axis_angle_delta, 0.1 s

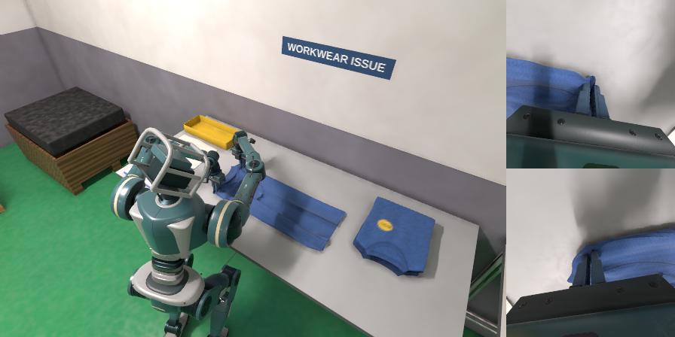R 622 -74 827, 6 -3 -100, -30 -95 1, 5. L 395 -2 825, -1 -2 -100, 29 96 -2, 6. Base. Camera -583 -529 1923, 72 23 -66, 31 -95 0

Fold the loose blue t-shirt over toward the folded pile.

right position: 0.0 -0.1 1.1; rotation: 1.00 -0.03 0.00 1.1; gripper: 0.0
left position: 0.0 -0.2 1.2; rotation: 0.88 -0.47 0.00 1.0; gripper: 0.0
base: 0.0 0.0 0.0
